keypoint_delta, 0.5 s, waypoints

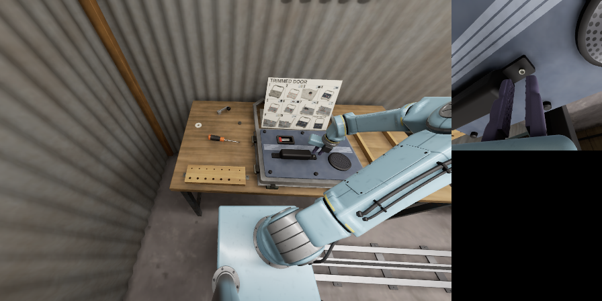R 463 618 420, 0 100 1, 90 0 -43, 16. Base. Head 0 55. Camera 741, 0 82 57, 100 0 0

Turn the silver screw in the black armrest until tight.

R500530500
